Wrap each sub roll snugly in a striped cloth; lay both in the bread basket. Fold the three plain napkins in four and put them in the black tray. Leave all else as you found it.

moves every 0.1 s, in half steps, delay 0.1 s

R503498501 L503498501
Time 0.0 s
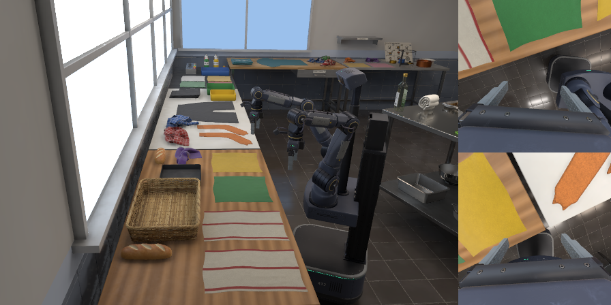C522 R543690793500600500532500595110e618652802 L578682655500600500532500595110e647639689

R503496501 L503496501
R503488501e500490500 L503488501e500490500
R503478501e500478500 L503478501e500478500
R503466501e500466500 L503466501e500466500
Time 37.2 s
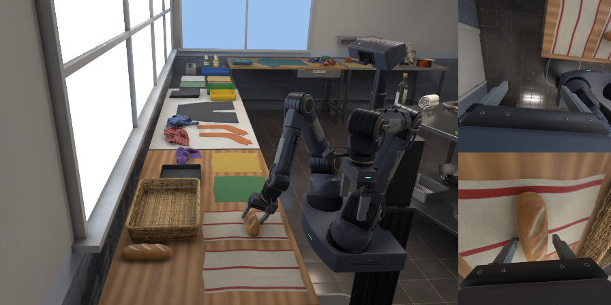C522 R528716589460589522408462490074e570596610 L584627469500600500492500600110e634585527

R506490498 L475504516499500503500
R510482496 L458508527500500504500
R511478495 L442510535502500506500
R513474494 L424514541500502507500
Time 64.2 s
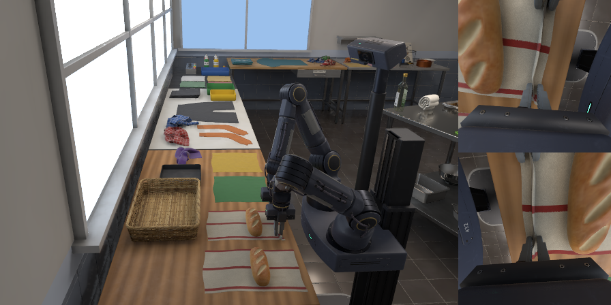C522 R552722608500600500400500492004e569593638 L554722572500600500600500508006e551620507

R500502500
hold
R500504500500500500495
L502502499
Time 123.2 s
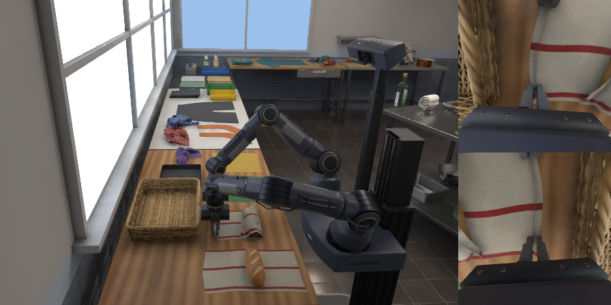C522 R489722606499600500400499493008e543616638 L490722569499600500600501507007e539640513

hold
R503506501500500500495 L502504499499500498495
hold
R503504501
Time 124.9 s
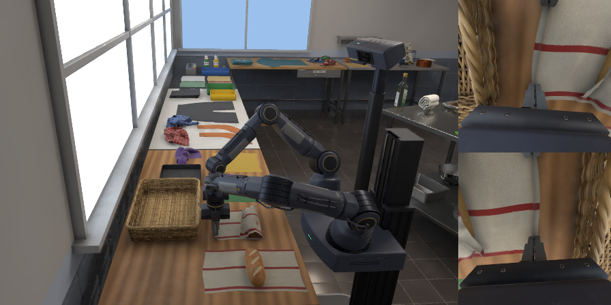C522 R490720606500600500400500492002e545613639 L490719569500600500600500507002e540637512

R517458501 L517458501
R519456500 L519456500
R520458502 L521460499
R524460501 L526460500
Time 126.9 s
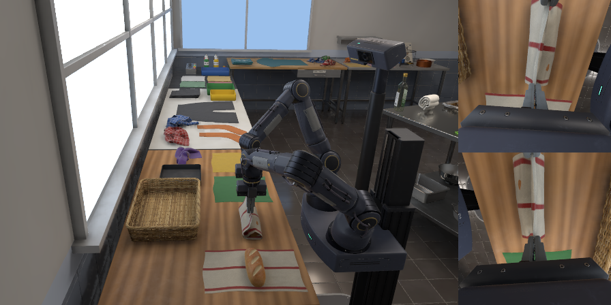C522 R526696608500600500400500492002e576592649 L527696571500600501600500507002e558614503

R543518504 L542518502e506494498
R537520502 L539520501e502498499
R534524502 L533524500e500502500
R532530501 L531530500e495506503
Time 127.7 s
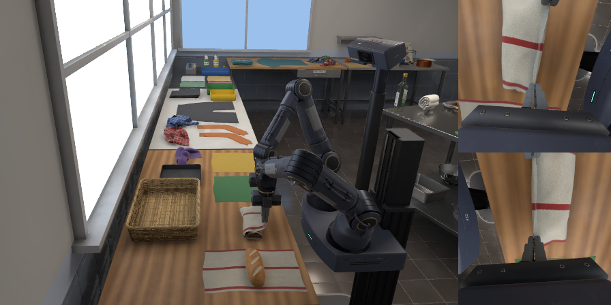C522 R539708609500600500400500492002e574592648 L540709572500600501600500507002e556616504

R500534500 L502532499e483516506
R498526501 L497526499e487514506
R498516501500500500500 L497518499e490510504
R500508500 L500508500e494506502
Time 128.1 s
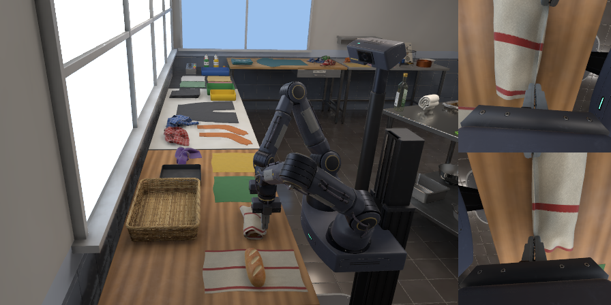C522 R539715609501600500400501492002e569594645 L539716572500600501600499507002e553618505

Le498502501
hold
hold
R506500501 L504500500
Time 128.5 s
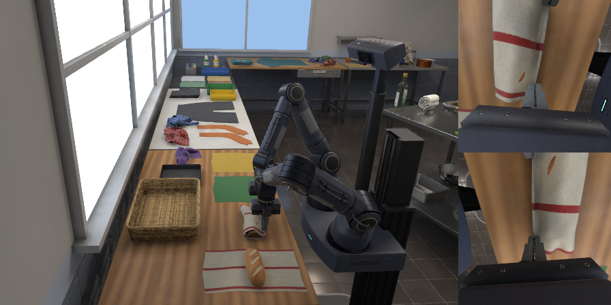C522 R539716609501600500400501492002e569594645 L539716572500600501600500507002e553619505

R507502500500500500508 L506502498498500501510
R506502501 L506502498498500501508
hold
hold
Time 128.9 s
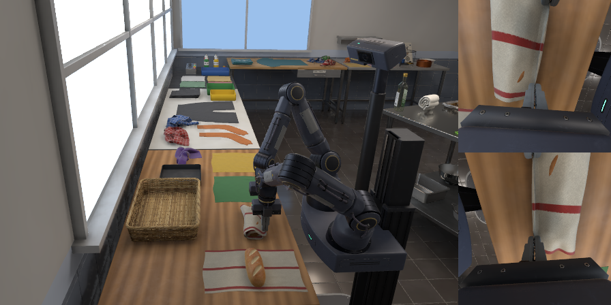C522 R540716609501600500400501492009e569594645 L540717572500600500600500507002e553618506

hold
hold
R502500499 L501500502
R504506500 L503506501
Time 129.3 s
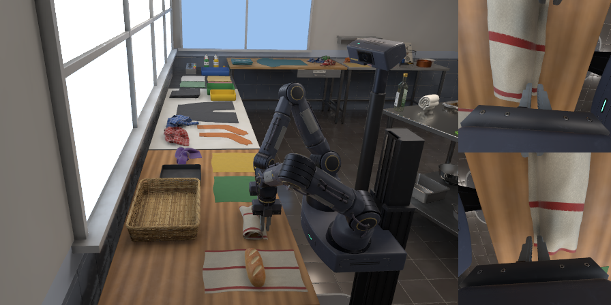C522 R540716609501600500400501492010e569594645 L540717572500600500600500507010e553618506

R504512500 L506512501
R507514500 L507514500
R507512500 L507512500
R507508500 L507510500
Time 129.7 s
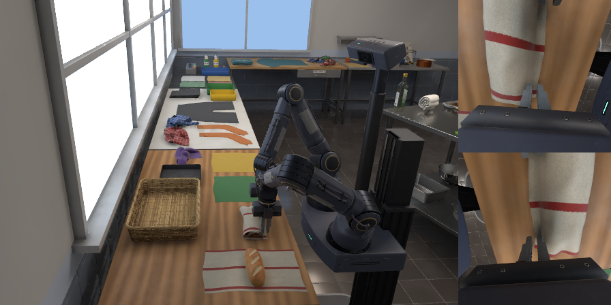C522 R540719609501600500400501492010e567595643 L541719572500600500600500507010e552620506

R510506501 L508506502
R513504501 L510502501
R513500501 L514500500
R517496501 L519498500
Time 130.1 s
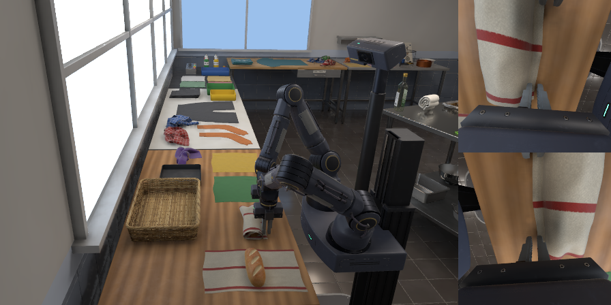C522 R542720609501600500400501492010e567595643 L542721572500600500600500507010e552619507

R519496500 L519496500
R513496501 L513496501
R506498501
hold
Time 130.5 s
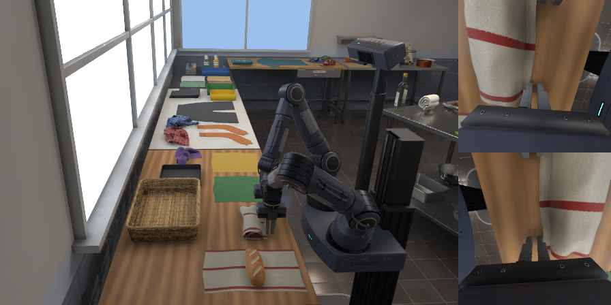C522 R545720610501600500400501492010e568594643 L545720572500600500600500507010e553618507

hold
R504488500500500500504 L503488498
R507476500500500500511 L505474497500500500503
R507460500 L507458493e522482479
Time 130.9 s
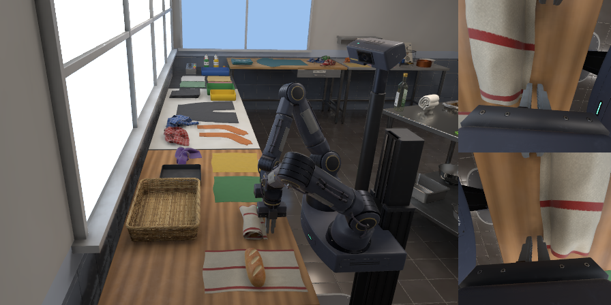C522 R545717610501600500400501492010e571593645 L546718572500600500600500507010e554617507

R507452500501500502523 L510450489500500500505
R504452500 L513452483
R501456497500500500525 L513460475502498499508
R489466486500502500500 L513472468
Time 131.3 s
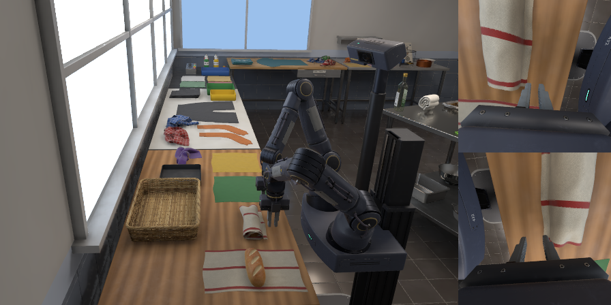C522 R546708610500600500400500492047e579590649 L548708568500600501600500508018e561612501

R477474472500504500520 L515480460500500500500
R466480458 L515486453
R457484451500504500520 L515490445500500500505
R452490447 L516492435e558484454
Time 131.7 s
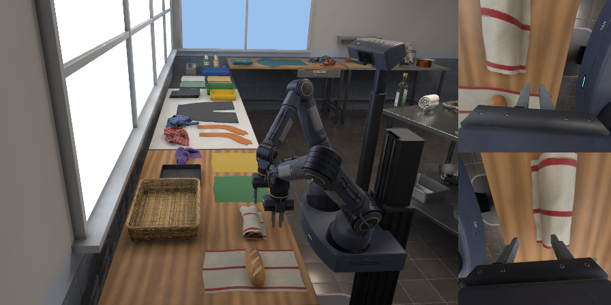C522 R539703602500600500400500495080e575591645 L551705558500600501600500508023e571607493

R456496450500504500513 L516492428e565484456
R462500455 L516494428e569482463
R469502465498502501505 L516496435500500500503e566484473
R478504476 L511498450
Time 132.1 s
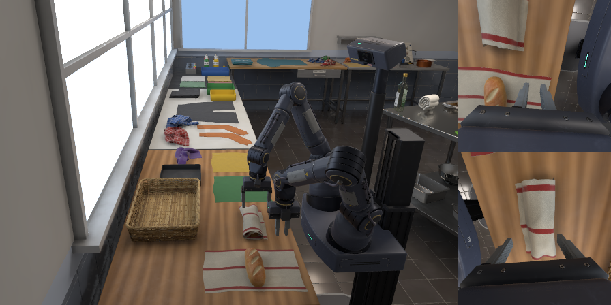C522 R530703592501600500400501497098e568594639 L554704544500600501600500508026e586604485

R485504484 L508498464
R492502491501502502500 L504500481
hold
R501500502
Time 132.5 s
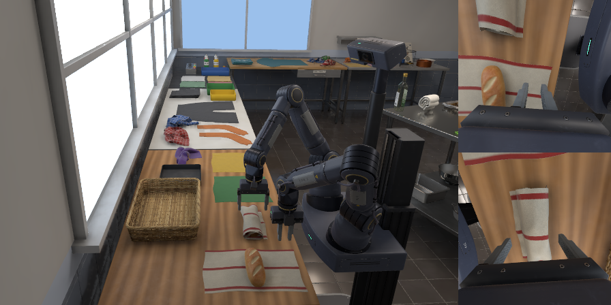C522 R528704589500600501400500498098e565595636 L554704539500600501600500508026e591602484

hold
hold
L503498501
hold
R502498503
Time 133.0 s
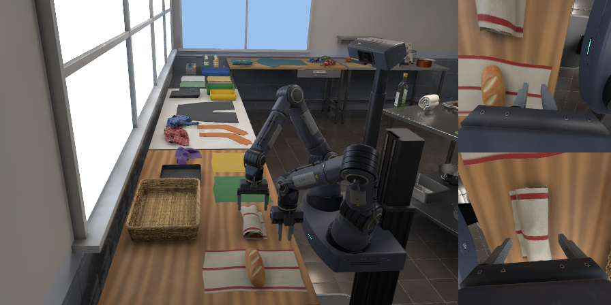C522 R528704590500600501400500498098e565595636 L555704539500600501600500508026e591602484

hold
hold
hold
R502504499
R502510499500498500497
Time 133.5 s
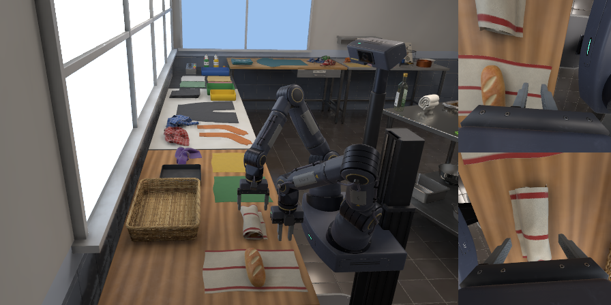C522 R528704590500600500400500498098e565595637 L555704539500600501600500508026e591602484

R503518501
R501524502
R500530500498498501500
R502534499498498501497
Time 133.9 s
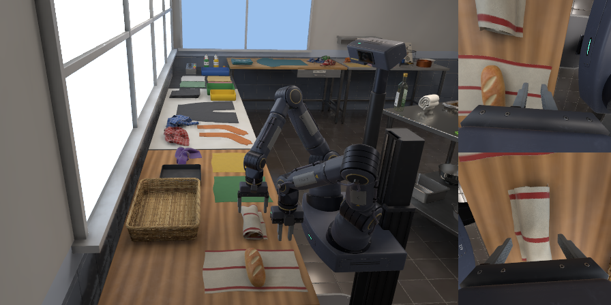C522 R528708590500600500400500497095e562597635 L555704539500600501600500508026e591602484

R503534501
R501534502500498500500
R500532500
R502526499
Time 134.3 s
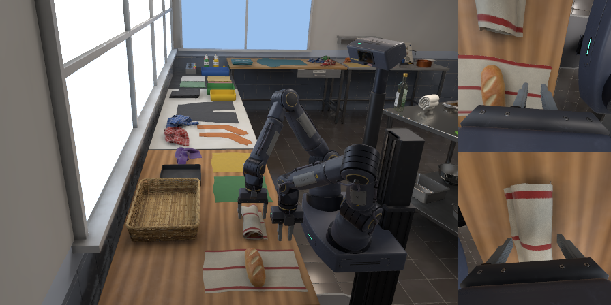C522 R528716590500600500400500495092e558600632 L555704539500600501600500508026e591602484

R503518501
R502514503500500500497
hold
hold
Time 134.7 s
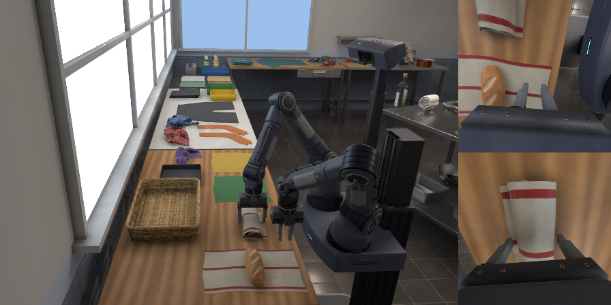C522 R528720590500600500400500495092e556601631 L555704539500600501600500508026e591602484

R502498499
R502498499500500500497
hold
R501500502500500500497
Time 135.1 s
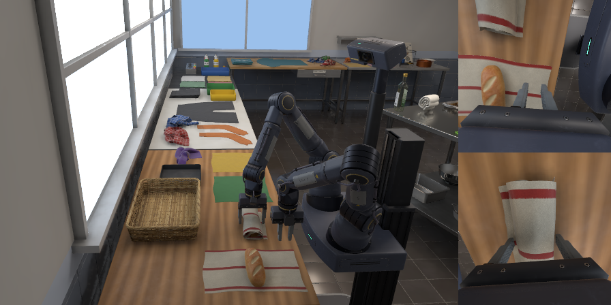C522 R528720589500600500400500495087e556601631 L555704539500600501600500508026e591602484

hold
R501498502498500501497
R503498501
R503498501500500500497
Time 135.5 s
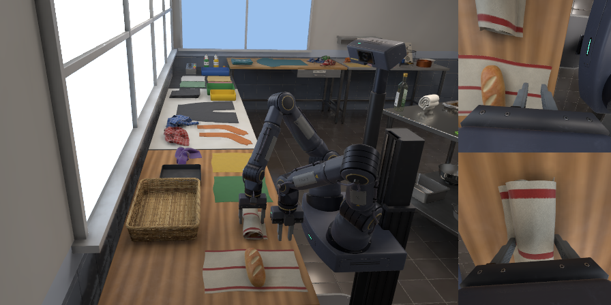C522 R528720589500600499400500495081e557601631 L555704539500600501600500508026e591602484

hold
R501500502500500500497
hold
hold
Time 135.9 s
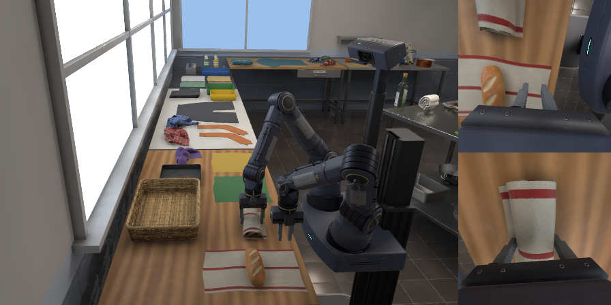C522 R528720589500600500400500495075e556601631 L555704539500600501600500508026e591602484

hold
R503498501500500500497
hold
R503498501500500500497
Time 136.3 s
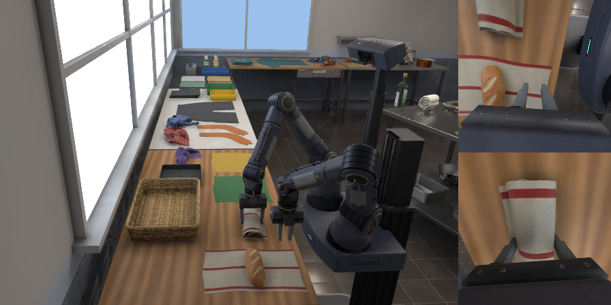C522 R528720590500600500400500495072e556601631 L555704539500600501600500508026e591602484

hold
R501500502500500500497
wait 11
R500488500
R500478500
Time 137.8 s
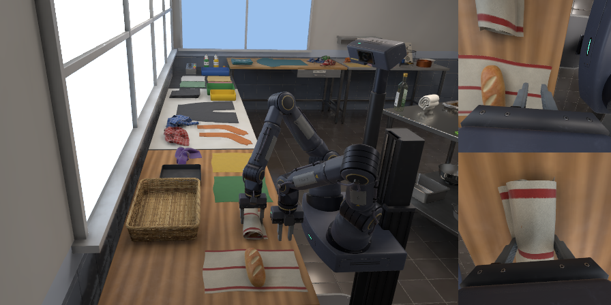C522 R528720590500600500400500495069e557601631 L555704539500600501600500508026e591602484

R496464500
R491454501501502502500
R482446502499502503497
R475440502499500506500
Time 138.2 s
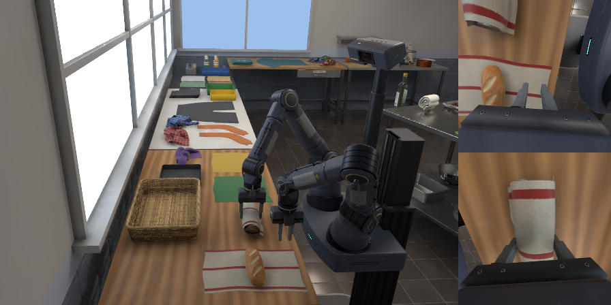C522 R526711590499600500400499496069e561598634 L555704539500600501600500508026e591602484

R465440505499498506500
R457442506500498504500
R450448508500498504500
R448454507499500506500
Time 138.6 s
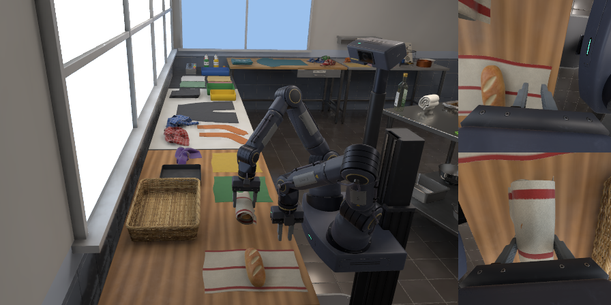C522 R516699591496600500400496495069e564596638 L555704539500600501600500508026e591602484

R447464510499500506500
R447472510500498507500
R444480509501498509500
R441484511501500509500
